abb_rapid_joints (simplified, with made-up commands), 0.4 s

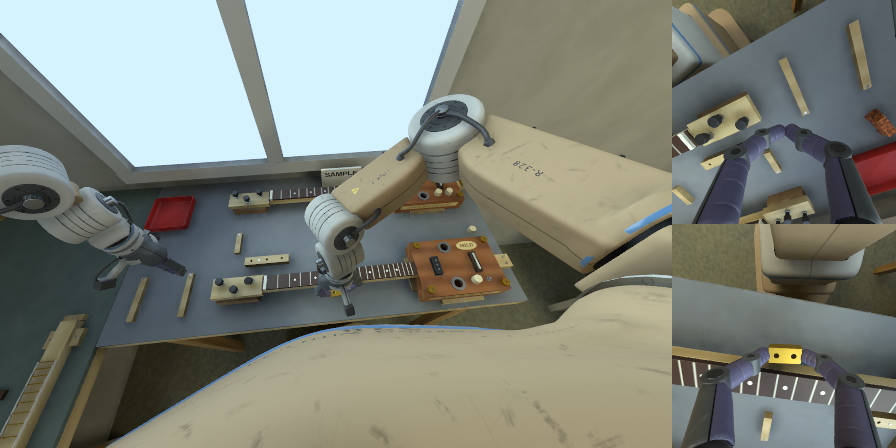R joints 80 -4 -116 103 -67 -16 107, 245 -64 52, 0 0 -100, 2 100 0, 33, tips 0 -24 146, 0 25 146. L joints 96 42 -116 104 -67 -1 29, 368 310 126, 0 0 -100, 52 85 0, 0, tips 0 8 145, 0 -5 146. Torso joints 648. Base. Head -14 57. Camera 84 -15 644, 52 -13 -84, -25 -97 0
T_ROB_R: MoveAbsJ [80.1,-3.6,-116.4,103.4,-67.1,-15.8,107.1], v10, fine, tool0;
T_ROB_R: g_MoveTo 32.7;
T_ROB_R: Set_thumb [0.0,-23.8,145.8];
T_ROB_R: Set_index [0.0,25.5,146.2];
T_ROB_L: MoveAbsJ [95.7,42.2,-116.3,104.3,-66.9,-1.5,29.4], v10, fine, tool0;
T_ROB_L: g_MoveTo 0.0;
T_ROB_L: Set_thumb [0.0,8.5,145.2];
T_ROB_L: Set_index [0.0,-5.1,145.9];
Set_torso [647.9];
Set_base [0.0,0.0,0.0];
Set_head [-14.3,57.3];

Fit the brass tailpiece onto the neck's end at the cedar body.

T_ROB_R: MoveAbsJ [90.2,8.5,-114.6,120.2,-68.4,-12.5,96.0], v300, fine, tool0;
T_ROB_R: g_MoveTo 18.0;
T_ROB_R: Set_thumb [0.0,-13.3,142.0];
T_ROB_R: Set_index [0.0,9.4,141.6];
T_ROB_L: MoveAbsJ [95.6,42.0,-116.3,104.2,-66.8,-1.6,29.5], v10, fine, tool0;
T_ROB_L: Set_thumb [0.0,6.8,144.3];
T_ROB_L: Set_index [0.0,-1.5,144.9];
Set_torso [648.7];
